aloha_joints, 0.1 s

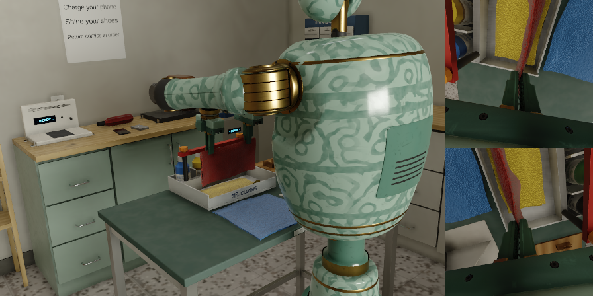R joints 96 21 -105 81 115 -87 -4, 533 -98 202, 9 1 -100, 100 0 9, 4. L joints 89 18 -95 79 111 -97 1, 531 76 200, 9 1 -100, -100 1 -9, 4. Torso joints 414. Base. Camera -656 857 610, 79 -55 -27, -59 -81 -5
[1.549, 0.317, -1.650, 1.381, 1.932, -1.690, 0.020, 0.04, 1.675, 0.359, -1.838, 1.408, 2.016, -1.518, -0.068, 0.04, 0.414, 0.000, 0.000, 0.000]

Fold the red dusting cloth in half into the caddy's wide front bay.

[1.538, 0.288, -1.641, 1.324, 1.863, -1.659, -0.013, 0.01, 1.657, 0.348, -1.827, 1.356, 1.958, -1.490, -0.105, 0.00, 0.414, 0.000, 0.000, 0.000]
